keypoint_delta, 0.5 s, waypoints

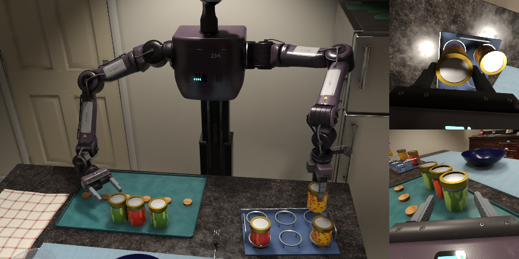R -374 1019 1310, 64 21 -74, -76 0 -66, 78. L 393 937 1198, 1 100 1, 2 1 -100, 69. Base. Camera 1101, -2 49 87, 100 4 0

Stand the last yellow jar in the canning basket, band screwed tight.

R525525469501500501501500501 L499543499498499513500500486 B500500500
